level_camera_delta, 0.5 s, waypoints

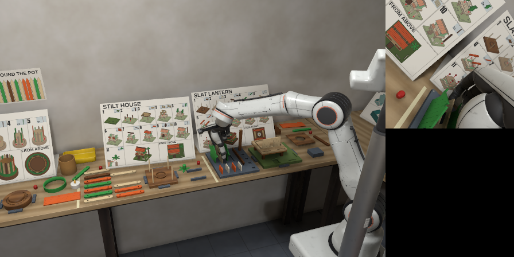R 120 813 1331, 20 98 6, -28 0 96, 60, tips 22 11 177, 22 123 178, 9 62 105, -14 57 94, -30 55 85. Base. Camera 871, 0 46 89, 100 1 0

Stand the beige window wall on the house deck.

R500500500500500500482t501524499i501477499m500500492r500500493l501502493 B500500500
